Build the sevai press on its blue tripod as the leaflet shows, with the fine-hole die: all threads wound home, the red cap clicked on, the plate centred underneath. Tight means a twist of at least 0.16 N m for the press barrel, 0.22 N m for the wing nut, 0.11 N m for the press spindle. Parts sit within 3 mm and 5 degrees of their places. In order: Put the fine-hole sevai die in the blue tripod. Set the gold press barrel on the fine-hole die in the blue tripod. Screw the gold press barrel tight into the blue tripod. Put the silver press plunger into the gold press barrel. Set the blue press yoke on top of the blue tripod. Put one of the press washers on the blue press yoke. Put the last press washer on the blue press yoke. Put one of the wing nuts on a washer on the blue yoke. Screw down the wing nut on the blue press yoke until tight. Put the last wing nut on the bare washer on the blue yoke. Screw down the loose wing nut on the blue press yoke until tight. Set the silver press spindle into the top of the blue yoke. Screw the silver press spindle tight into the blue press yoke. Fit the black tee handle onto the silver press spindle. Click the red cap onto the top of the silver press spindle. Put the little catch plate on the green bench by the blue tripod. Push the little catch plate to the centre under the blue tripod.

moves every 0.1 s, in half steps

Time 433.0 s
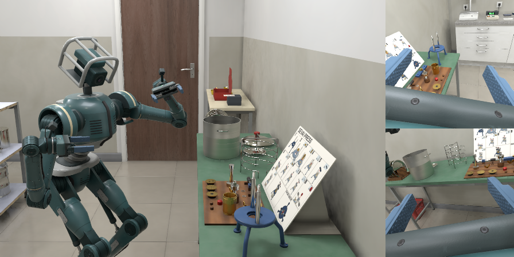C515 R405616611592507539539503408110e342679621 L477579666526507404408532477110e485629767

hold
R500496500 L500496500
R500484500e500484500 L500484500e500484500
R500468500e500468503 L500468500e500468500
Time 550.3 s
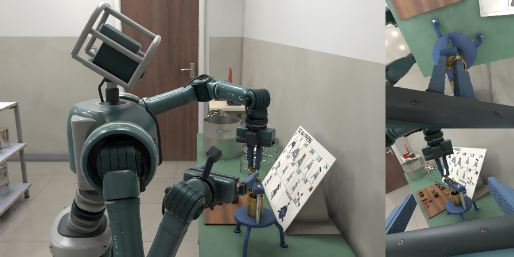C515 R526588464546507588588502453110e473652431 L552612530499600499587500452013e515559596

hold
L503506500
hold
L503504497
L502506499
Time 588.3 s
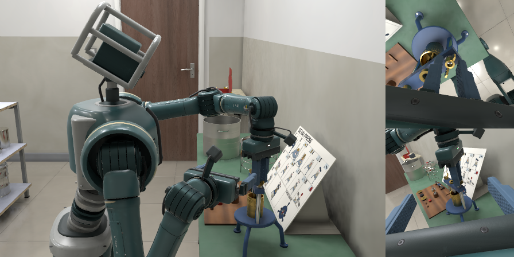C515 R526588464546507588588503453110e472652431 L552612505500600500424500435022e520568572

L503472503
L503476500
L510484505
L516492510501500502478
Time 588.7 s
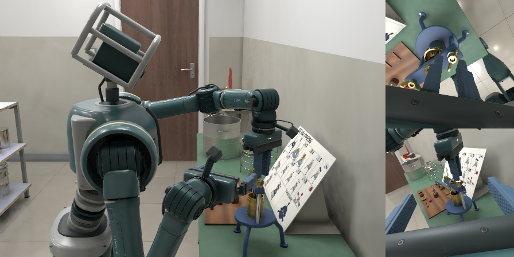C515 R526588464546507588588503453110e472652431 L554608506500600500424500435022e519565572

L520500514
L519504513
L512510508
L505514503
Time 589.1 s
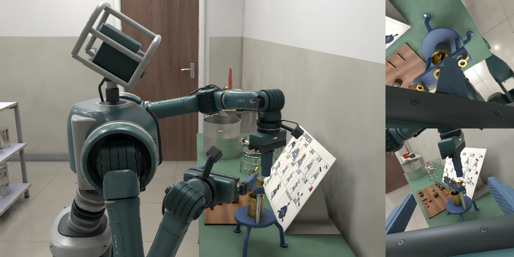C515 R526588464546507588588503453110e472652431 L557609508499600500424500435000e519566572

L503514497
L503512495
L504506483
L501502473
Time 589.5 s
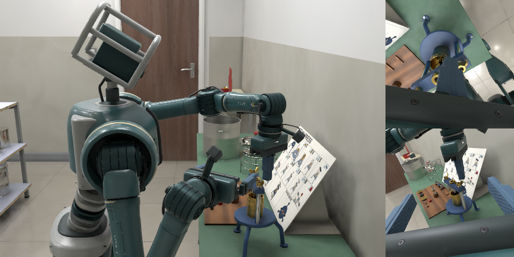C515 R526588464546507588588503453110e472652431 L558611505499600500424500435000e519567570

L494500468
L487500472
L479500478
L472500482
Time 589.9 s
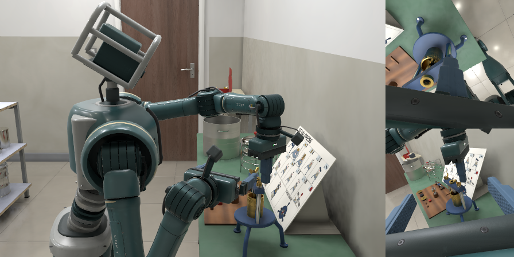C515 R527588464546507588588503453110e472652431 L555611501500600501424500435000e519567566

L467500492
L467500505
L472500516
L477500522
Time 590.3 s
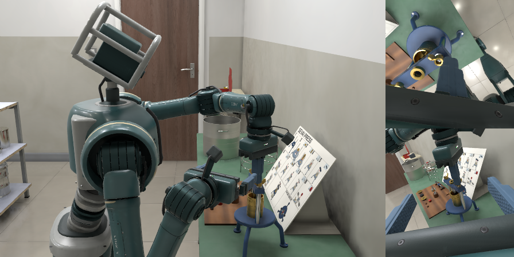C515 R527588464546507588588503453110e472652431 L549611502501600500424500435000e519567570

L483500530
L487500534
L497500537
L516500531
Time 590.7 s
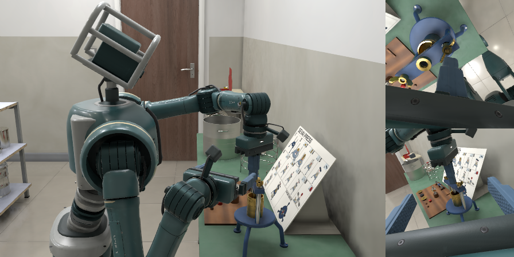C515 R526588464546507588588502453110e472652431 L548611507500600499423499436000e520567576

L528502523
L534502521
L539502514
L533502495
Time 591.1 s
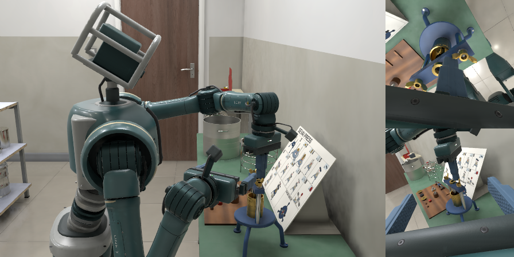C515 R526588464546507588588503453110e472652431 L554612510499600500424499435000e520567576

L524500479
L520500475
L512500468
L501500467
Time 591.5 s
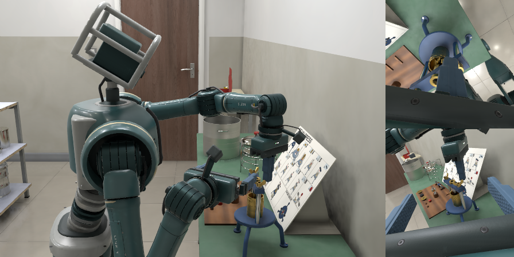C515 R526588464546507588588503453110e472652431 L558612504499600501424500435000e519567569

L488500468
L481500474
L473500481
L467500489
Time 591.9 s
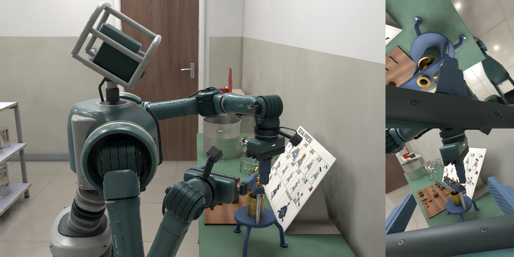C515 R526588464546507588588503453110e472652431 L553612500500600501424500435000e519567566

L467500502
L471500512
L477500522
L481500527
